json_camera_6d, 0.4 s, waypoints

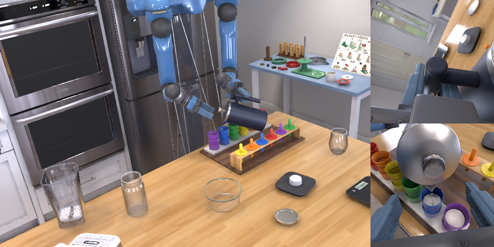R 130 -53 1999, 88 47 3, -14 31 -94, 94. L 293 -123 1931, 43 49 -76, -19 87 45, 24. Base. Camera 1049, -11 -89 -44
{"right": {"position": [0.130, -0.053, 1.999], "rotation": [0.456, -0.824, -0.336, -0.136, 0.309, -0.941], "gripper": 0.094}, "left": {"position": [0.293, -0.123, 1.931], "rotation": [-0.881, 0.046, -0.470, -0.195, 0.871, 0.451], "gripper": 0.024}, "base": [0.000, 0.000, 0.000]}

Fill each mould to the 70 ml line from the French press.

{"right": {"position": [0.129, -0.054, 2.000], "rotation": [0.455, -0.825, -0.335, -0.136, 0.308, -0.942], "gripper": 0.094}, "left": {"position": [0.292, -0.126, 1.931], "rotation": [-0.882, 0.049, -0.468, -0.190, 0.874, 0.448], "gripper": 0.000}, "base": [0.000, 0.000, 0.000]}
